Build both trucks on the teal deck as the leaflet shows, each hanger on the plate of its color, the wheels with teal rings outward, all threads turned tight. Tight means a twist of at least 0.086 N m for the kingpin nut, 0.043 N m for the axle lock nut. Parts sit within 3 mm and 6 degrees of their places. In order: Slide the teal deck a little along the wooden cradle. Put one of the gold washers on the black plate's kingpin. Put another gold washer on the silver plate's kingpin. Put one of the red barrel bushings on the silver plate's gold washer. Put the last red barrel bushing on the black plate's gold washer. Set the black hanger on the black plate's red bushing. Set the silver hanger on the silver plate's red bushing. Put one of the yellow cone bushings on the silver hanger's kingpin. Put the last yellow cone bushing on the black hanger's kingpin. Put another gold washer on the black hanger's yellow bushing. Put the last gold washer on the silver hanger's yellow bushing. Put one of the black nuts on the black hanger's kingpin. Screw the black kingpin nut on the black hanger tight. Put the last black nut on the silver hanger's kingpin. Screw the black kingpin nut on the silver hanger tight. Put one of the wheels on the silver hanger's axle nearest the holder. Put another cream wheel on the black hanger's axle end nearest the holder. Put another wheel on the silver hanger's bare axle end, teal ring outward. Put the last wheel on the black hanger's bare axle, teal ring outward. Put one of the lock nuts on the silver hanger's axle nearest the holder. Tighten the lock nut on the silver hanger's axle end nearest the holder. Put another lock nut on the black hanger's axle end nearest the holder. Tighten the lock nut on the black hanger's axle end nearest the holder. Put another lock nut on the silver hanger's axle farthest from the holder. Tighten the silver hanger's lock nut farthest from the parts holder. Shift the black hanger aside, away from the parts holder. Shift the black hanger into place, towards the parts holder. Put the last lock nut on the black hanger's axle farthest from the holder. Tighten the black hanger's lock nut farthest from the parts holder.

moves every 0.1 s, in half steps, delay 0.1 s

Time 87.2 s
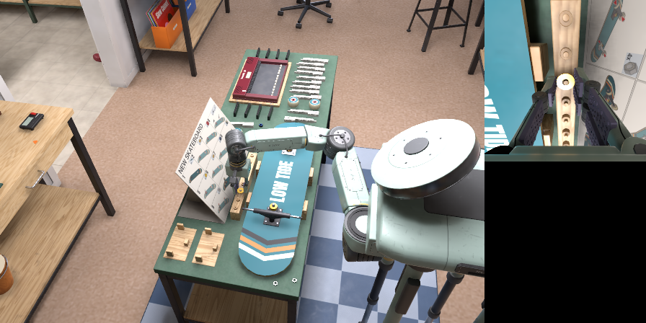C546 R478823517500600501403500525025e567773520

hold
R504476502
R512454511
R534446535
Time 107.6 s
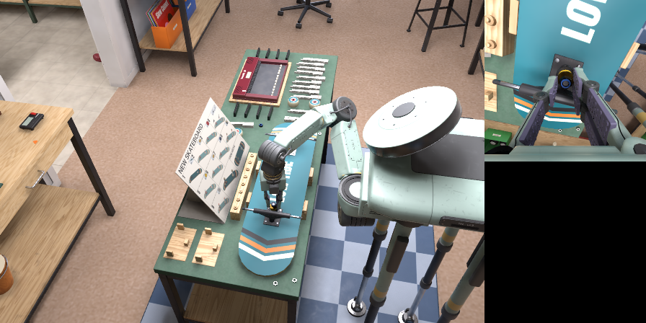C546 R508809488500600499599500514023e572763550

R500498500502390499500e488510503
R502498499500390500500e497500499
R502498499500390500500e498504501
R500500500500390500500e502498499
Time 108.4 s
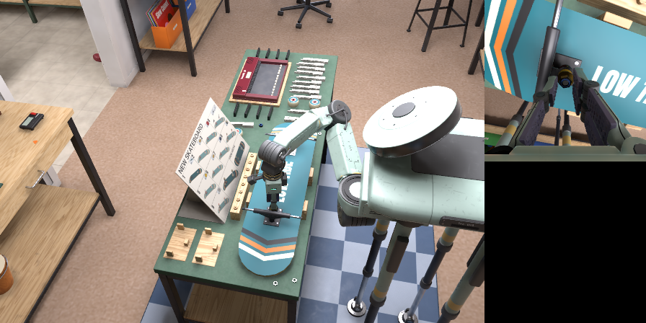C546 R508808488500600500486500599023e568768552

R500504500500392500500e504496500
R500504500500392500500e501502502
R500504500500388500500e498504501
R500502500500398500500e504496500
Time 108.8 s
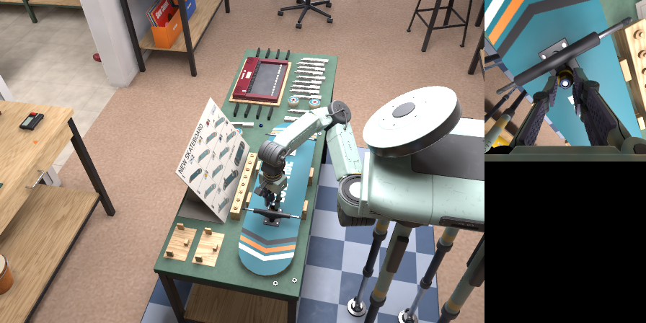C546 R508809487500600500420500561023e568769552

R501502502500434500500e507490496
hold
R500500500500496500500
hold
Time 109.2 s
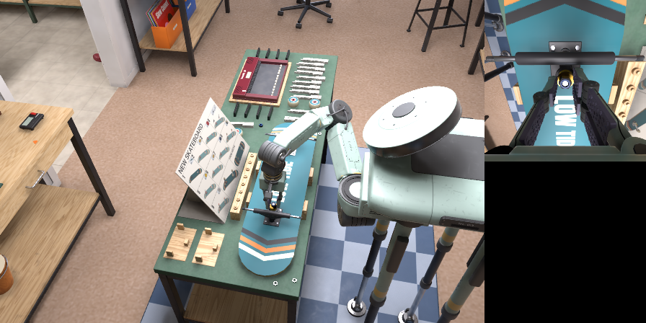C546 R508809488500600500403500525023e569768552

R500500500500508500489
R500500500500544500500
R502500499500582500500
R499498498501604502500e526460486
R498498501501608502500e510484494
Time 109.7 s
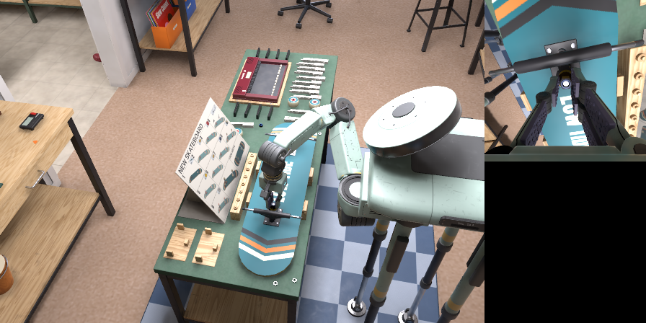C546 R508810487500600500415500552017e572763550

R498498501500610500494e503494498
R498498501500612500500e503494498
R498498501500610500500e500500500
R498498501500608500500e498502501
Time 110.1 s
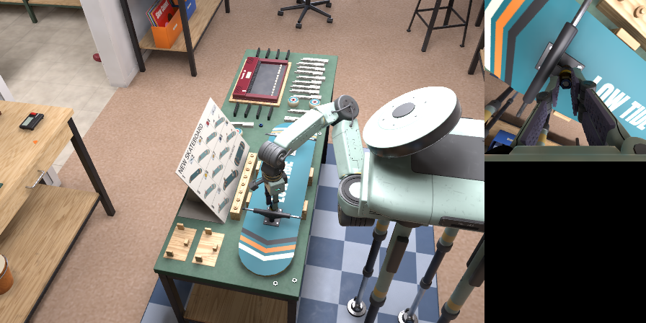C546 R508810487500600500477500597017e573760549

R498498501501608502500e502496499
R500498500501612502500e503494498
R500498500500610500500e500500500
R500498500500608500500e498500501
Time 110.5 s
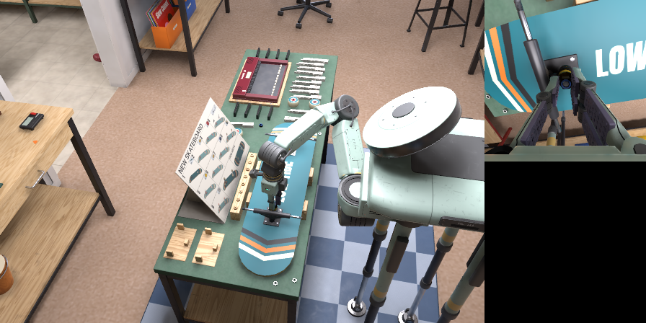C546 R508810487499600500552500585017e573760549

R500498500500610500500e502496499
R500498500500610500500e503494498
R500498500498610501500e503500501
R500498500498596501510e508492497
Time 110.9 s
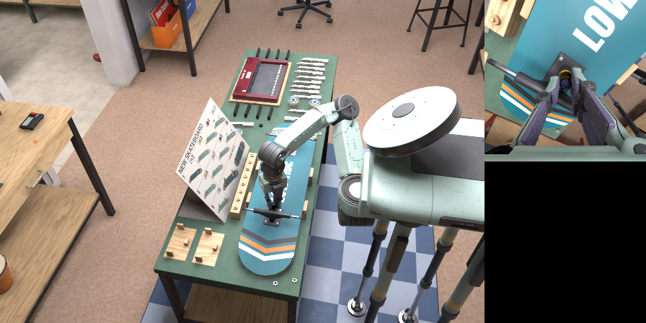C546 R508810487500600500597500524017e573760549

R500498500500524500506
R500496500500444500500
R500498500500398500500e458568524
R500498500500388500500e466552517
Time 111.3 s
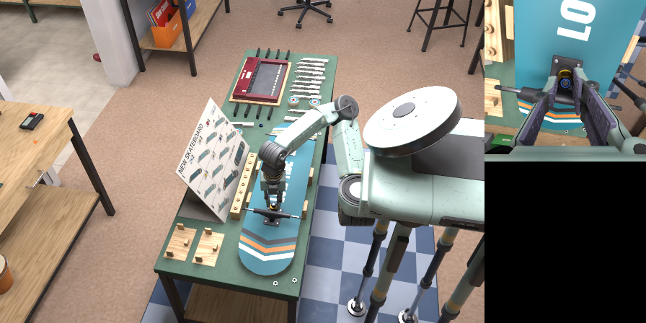C546 R508809487499600500600501504023e572762550

R500496500502390499500e481524507
R502496499502392499500e493504500
R502498499502392499500e499496498
R500500500500390500500e503494498
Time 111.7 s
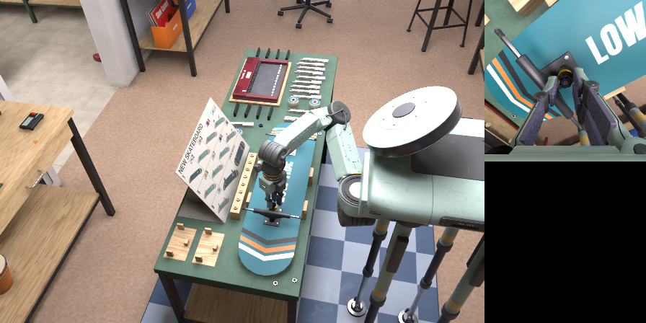C546 R508809487500600500568500573023e567769552

R500500500500392500500e500500500
R500500500500390500500e498504501
R500502500500388500500e500500500
R500502500500390500500e503498501
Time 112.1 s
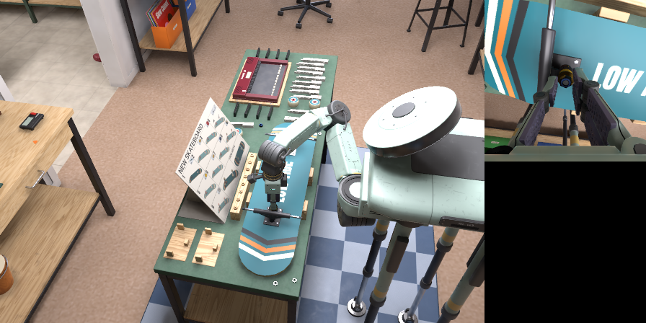C546 R508808487500600500496500600023e567769552

R502504499500392500500e501502502
R500504500500388500500e498504501
R500504500501388502500e503502501
R500502500501398502500e503500501
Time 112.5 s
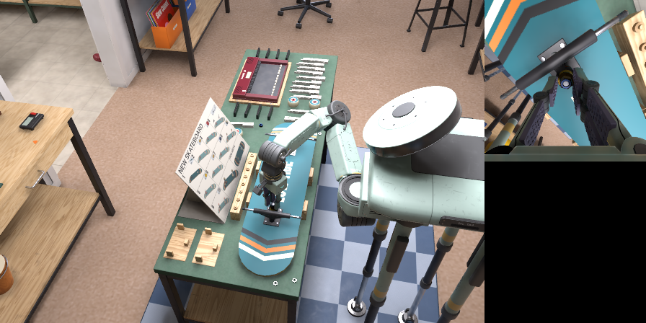C546 R508809487500600500426500567023e568769552

R501502502500436500500
R500500500500474500500e500500500
R500500500
hold
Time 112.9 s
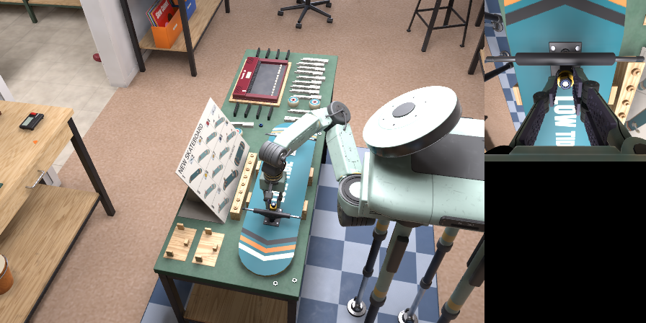C546 R508810487499600500403499525023e568770552

R500500500500508500489
R501500502501544497500
R501500502501584497500
R501500502500608500500e531452482
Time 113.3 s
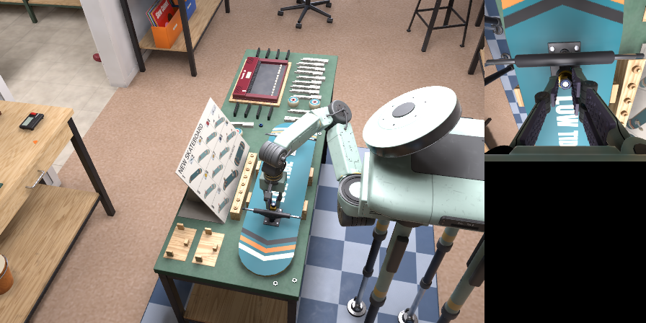C546 R508810487500600500406500535017e569767552

R501500502500612500500e519472488
R501500502500610500500e508488495
R501500502500612500500e499500498
R501500502500610500500e498504501
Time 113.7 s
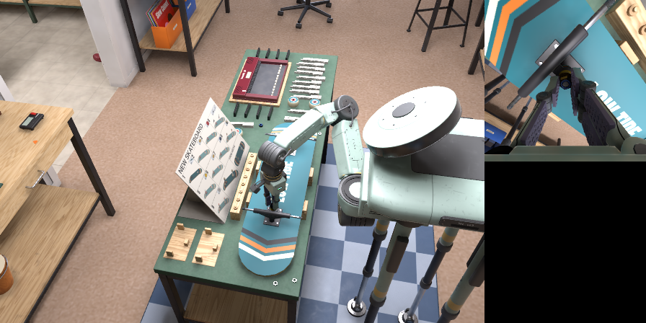C546 R508810487500600500458500591017e573760549

R501500502500610500500e501496497
R501500502502612499500e502492496
R501500502502608499500e499498498
R501500502500610500500e498502501
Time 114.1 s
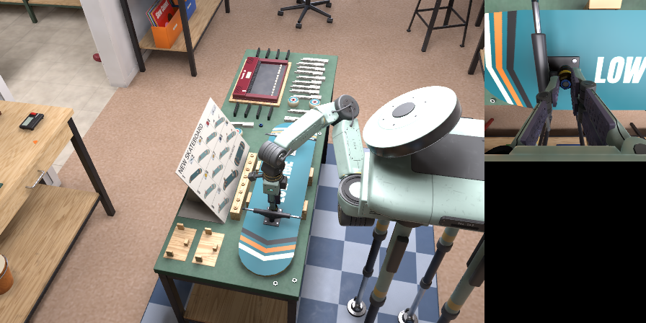C546 R508810487500600500534500594017e573760549

R501500502500612500500e500498500
R501500502500612500500e501496497
R501500502499612498500e502500499
R501500502499610498500e498504501
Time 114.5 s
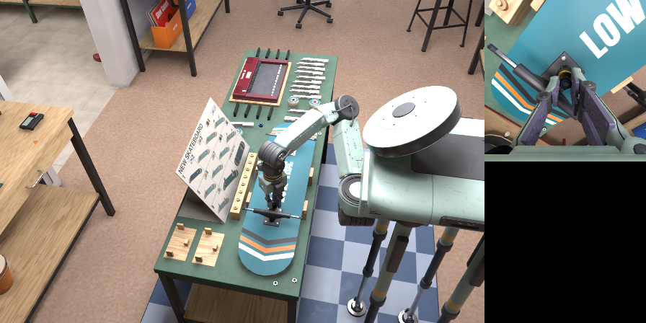C546 R508810488500600500591500542017e574760549

R501500502500594500510e502498499
R500498500502524499506
R500498500500444500500e470544516
R499498498500398500500
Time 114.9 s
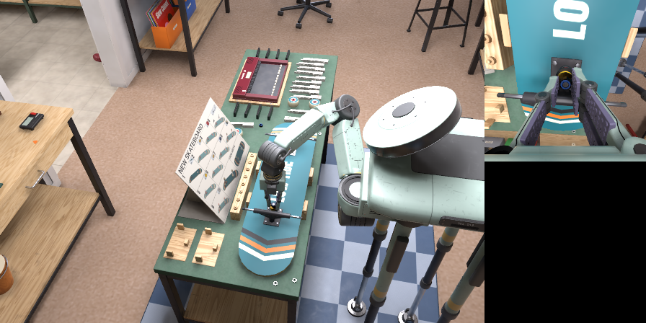C546 R508810488500600500599500488022e573760549

R500498500500390500500e473542513
R502496499500388500500e489512502
R502496499500390500500e497500499
R500498500500390500500e497500499
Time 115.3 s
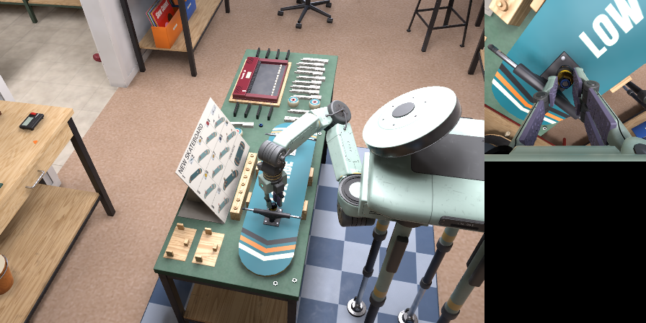C546 R508809488500600500581500559023e568769552

R500500500500392500500e499498498
R500500500500392500500e502496499
R500500500500390500500e500500500
R500502500500388500500e498504501
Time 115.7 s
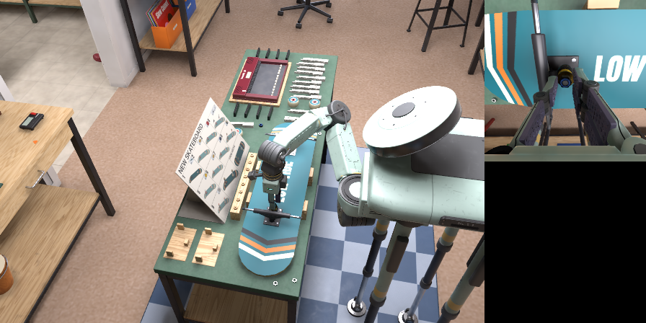C546 R508809488500600500516500599023e568769552

R500502500500390500500e500500500
R502502499500392500500e502498499
R502504499500390500500e500502500
R500504500500390500500e498506501
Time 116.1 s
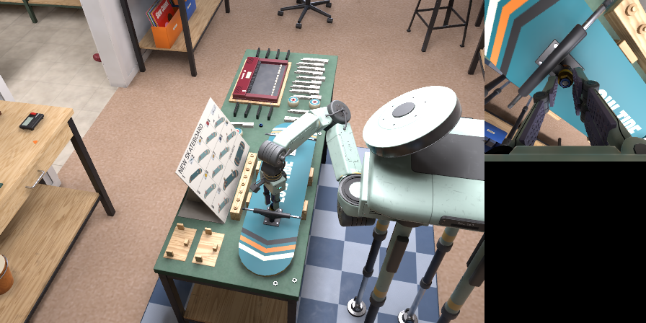C546 R508809487500600500441500581023e568769552

R498504501500396500500e504496500
R501502502500434500500e508490497
R501500502500472500500
R500500500
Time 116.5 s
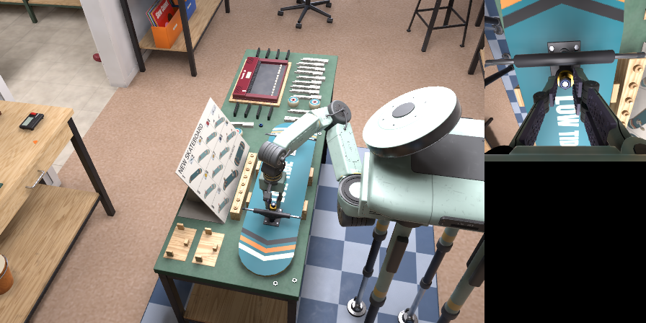C546 R508810488500600500404500527023e568769552

hold
hold
hold
R500498500500544500489
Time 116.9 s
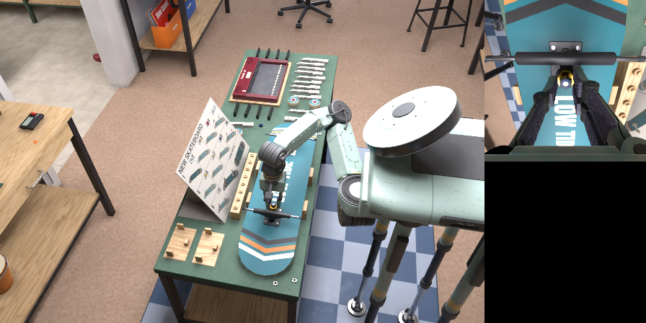C546 R508810488500600500403500525023e568769552

R500498500500588500500
R500498500500610500500e533448481
R500500500500610500500e512482493
R500500500500610500500e502498499
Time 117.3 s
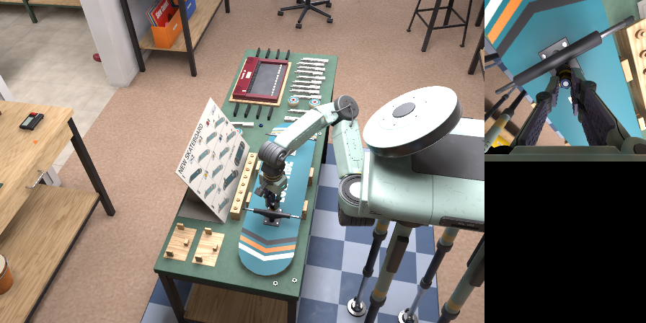C546 R508810487500600500433500574017e573761549

R500500500500610500500e500500500
R500500500500608500500e500502500
R498500501500612500500e498502501
R498500501500610500500e502498499
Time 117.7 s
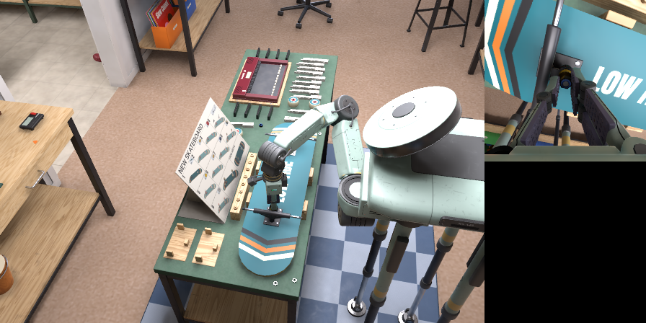C546 R508810487500600500505500600017e573761549

R498500501500610500500e503494498
R498500501500612500500e500500500
R500500500500612500500e498502501
R500500500500610500500e502498499
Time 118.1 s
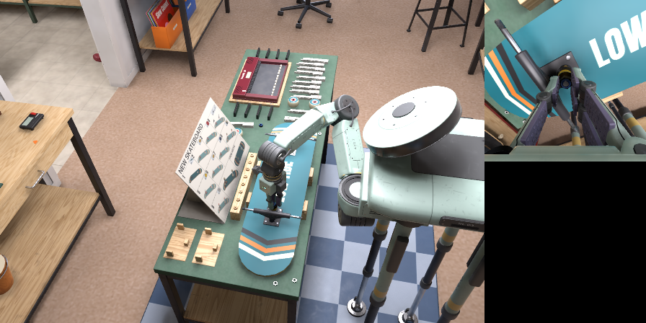C546 R508810487500600499574500567017e573760549

R501500502500610500500e502496496
R501500502502610499500e500500500
R501500502502596499510e504490495
R501498502500522500506
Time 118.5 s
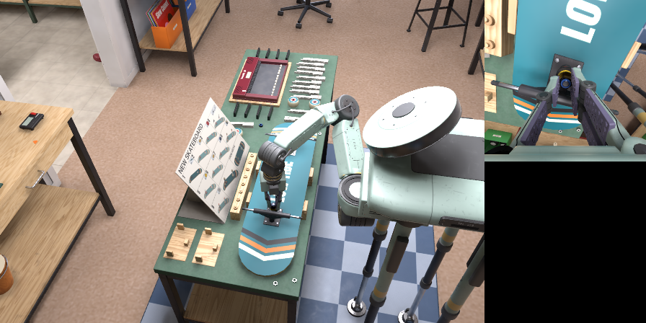C546 R508810487500600500600500496017e574760549

R500496500500444500500
R499498498500398500500
R499498498500390500500e466550517
R500498500500388500500e479528508
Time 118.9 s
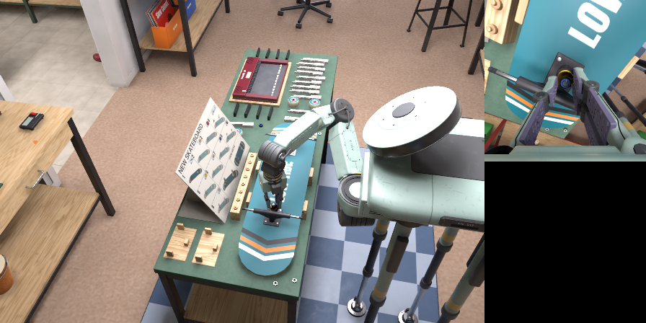C546 R508809487500600500594500533023e570766551

R500496500500392500500e492508503
R500498500502392499500e499494498
R500500500500392500500e503494498
R502500499500392500500e501502502
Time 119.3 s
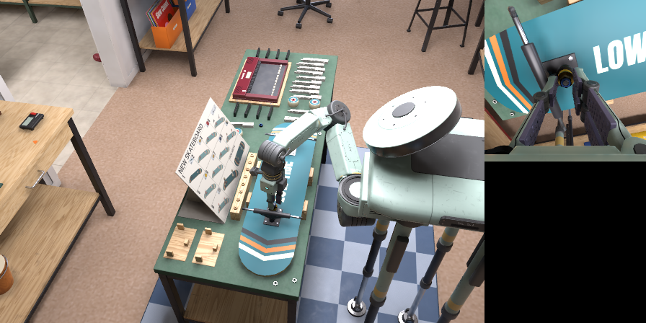C546 R508809487500600500543500590023e567769552

R502500499500392500500e497506502
R500502500501390502500e500500500
R500502500500388500500e504496500
R500504500500388500500e501502502
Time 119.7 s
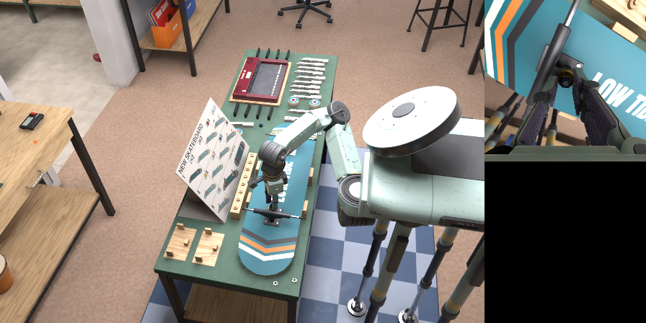C546 R508809487500600500467500594023e567769552

R500504500500390500500e499506503
R500504500500390500500e503500501
R501502502500400500500e503500501
R501500502500436500500e503500501
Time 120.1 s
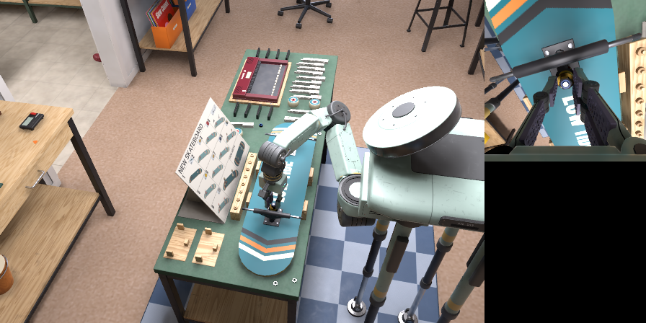C546 R508810487500600500410500543023e568770552

R500500500500474500500
hold
hold
R500500500500546500489
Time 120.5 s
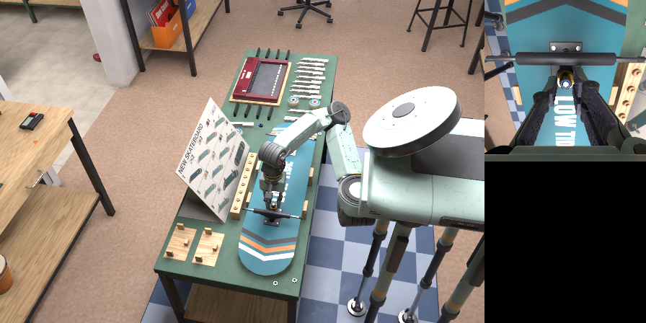C546 R508810487500600500403500525023e568770552

R500502500500588500500
R500500500500608500500
R498500501500610500500e526462486
R498500501500608500500e506494498
